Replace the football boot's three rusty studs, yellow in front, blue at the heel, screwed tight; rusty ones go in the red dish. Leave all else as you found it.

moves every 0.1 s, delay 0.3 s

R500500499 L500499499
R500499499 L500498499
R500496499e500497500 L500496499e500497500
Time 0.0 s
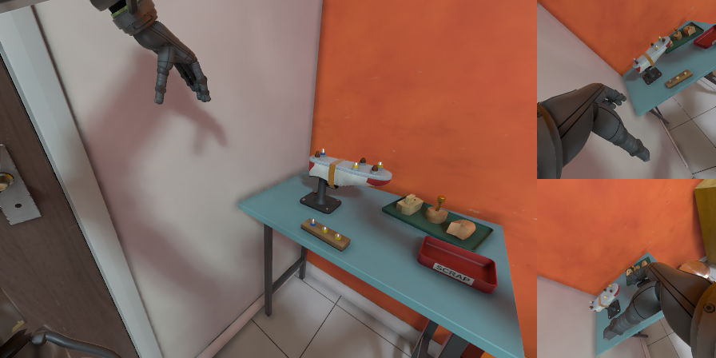C524 R570494301458523588587536532080t513490603i518589604m503590605r489590602l476588586e604512201 L459502357500600500440500420080t513510603i518411604m503411605r489410602l476412586e419497281 E537524

R500492499e500493500 L500492498e500493500
R499488498e500488500 L500488498e499488500
R499484498e500484500 L499484498e499484500
R500480498e500480500 L499480499e500480500
R500476499e500477500 L499476499e500476500
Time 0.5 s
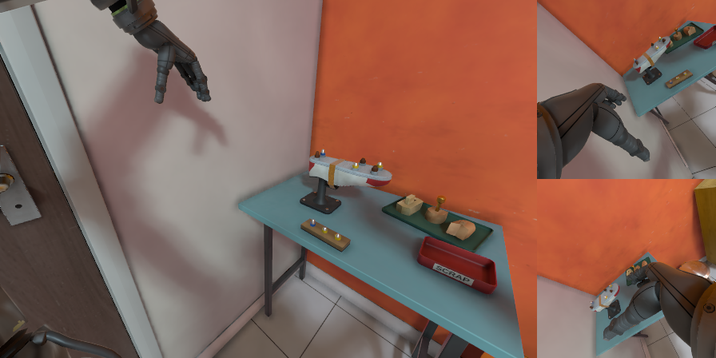C524 R570494301458523588587536532080t513490603i518589604m503590605r489590602l476588586e604512201 L459502357500600500440500420080t513510603i518411604m503411605r489410602l476412586e419497281 E537524

R500472499e500474501 L500472499e501473501
R500468499e499471501 L500468499e502471501
R500466499e499470501 L500466499e503470502
R500467498e499470501 L500466499e503470501
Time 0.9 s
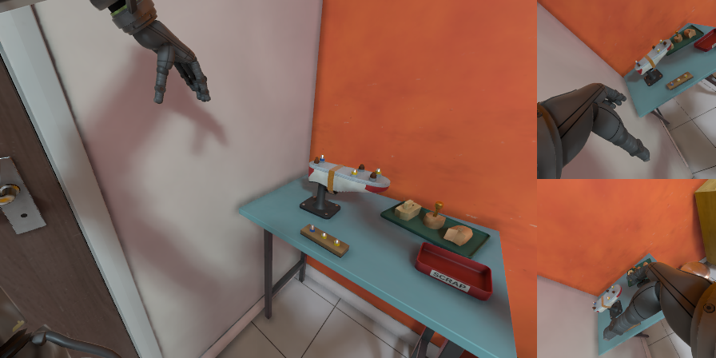C524 R570494301458523588587536532080t513490603i518589604m503590605r489590602l476588586e604512201 L459502357500600500440500420080t513510603i518411604m503411605r489410602l476412586e419497281 E537524

R500468498e500471501 L500468498e502470500
R500471498e500472500 L500470498e501471500
R500471499e500472500 L500471498e500472500
R500472499e500472500 L500472499e500472500
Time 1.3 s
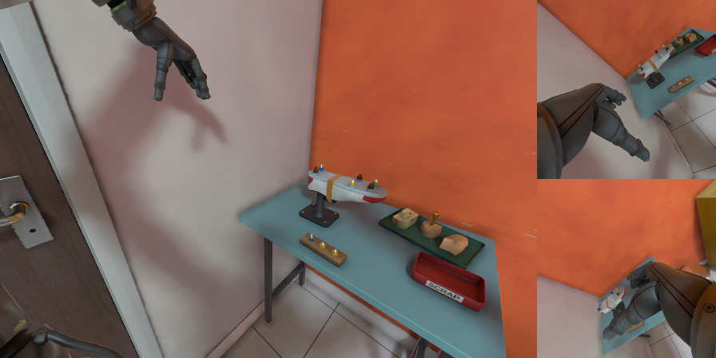C524 R570492301458523588587536532080t513490603i518589604m503590605r489590602l476588586e604512201 L459501357500600500440500420080t513510603i518411604m503411605r489410602l476412586e420496281 E537524

R499471499e500472500 L500471499e500472500
R499471499e500472500 L500471499e501471500
R499472498e500472500 L500471498e500472500
R500471498e500472500 L500471498e501471500
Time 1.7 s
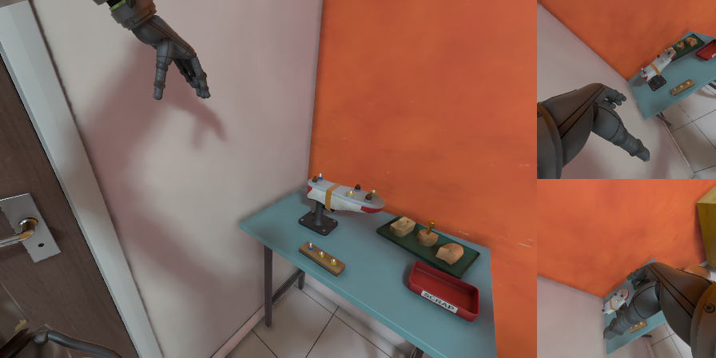C524 R570492301458523588587536532080t513490603i518589604m503590605r489590602l476588586e604512201 L459501357500600500440500420080t513510603i518411604m503411605r489410602l476412586e420496281 E537524

R500472498e500473500 L500472498e499472500
R500472499e500473500 L500472499e499473501
R500471499e500472500 L499471499e501472500
R500472499e500472500 L499471499e500472500
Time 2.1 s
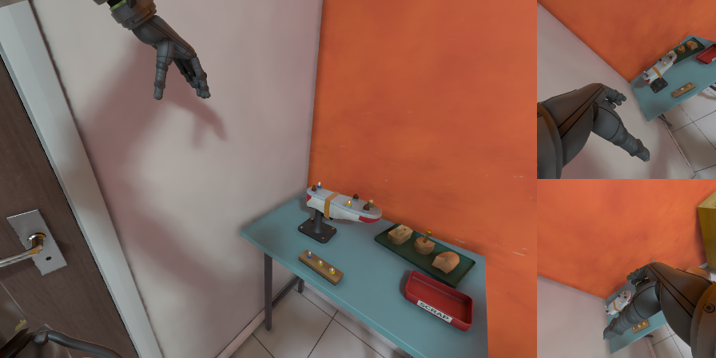C524 R570492301458523588587536532080t513490603i518589604m503590605r489590602l476588586e604512201 L459501357500600500440500420080t513510603i518411604m503411605r489410602l476412586e420496281 E537524

R500472498e500472500 L500472498e499472500
R500471498e500472500 L500471498e500472500
R500471498e500472500 L500471498e500472500
R500471498e500472500 L500471499e500472501
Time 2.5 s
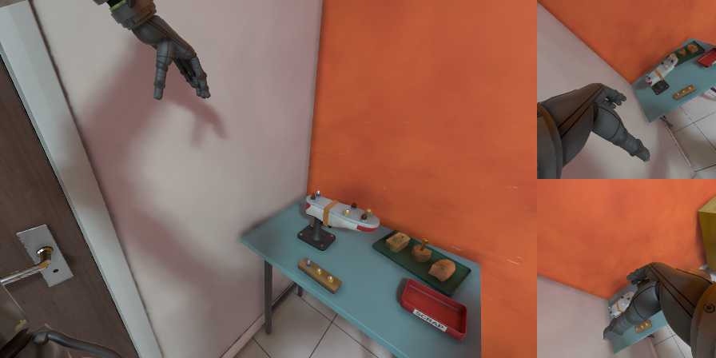C524 R570492301458523588587536532080t513490603i518589604m503590605r489590602l476588586e604512201 L459500357500600500440500420080t513510603i518411604m503411605r489410602l476412586e420496281 E537524

R500471499e500472500 L500471499e501472500
R500472499e500473500 L500472499e500472500
R499473499e500473500 L500472498e499473500
R499472498e500473500 L500471498e500472500
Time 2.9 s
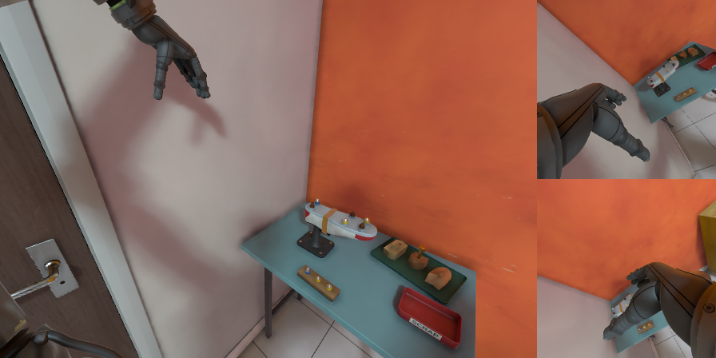C524 R570492301458523588587536532080t513490603i518589604m503590605r489590602l476588586e604512201 L459501357500600500440500420080t513510603i518411604m503411605r489410602l476412586e420496281 E537524

R500472498e501473500 L499472498e499473501
R500471498e500472500 L499471498e500472500
R500471498e500472500 L499471499e500472501
R500471498e500472500 L500471499e500472501
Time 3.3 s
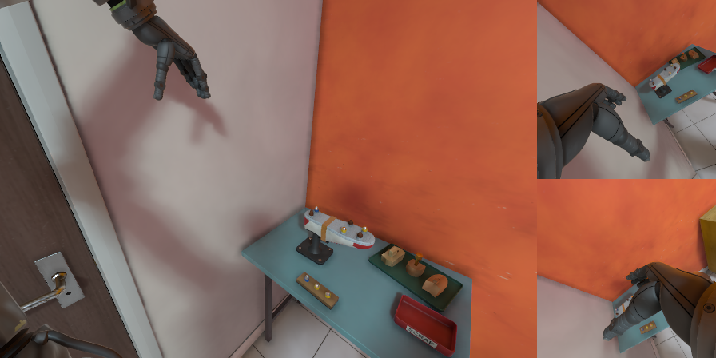C524 R570492301458523588587536532080t513490603i518589604m503590605r489590602l476588586e604512201 L459501357500600500440500420080t513510603i518411604m503411605r489410602l476412586e420496281 E537524

R500472498e500472500 L500471499e500472501
R500471499e500472500 L500471498e500472500
R500471499e500472501 L500470498e501471500
R499470499e500471501 L500471498e500471500
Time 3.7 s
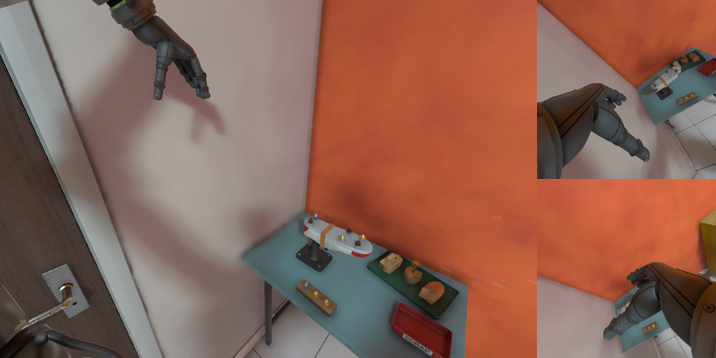C524 R570492301458523588587536532080t513490603i518589604m503590605r489590602l476588586e604512201 L459501357500600500440500420080t513510603i518411604m503411605r489410602l476412586e420496281 E537524

R499471498e500471500 L500470498e500471500
R499471498e500471500 L500471498e500472501
R500471498e500472500 L499471498e500472500
R500471498e500472500 L499471498e500472500
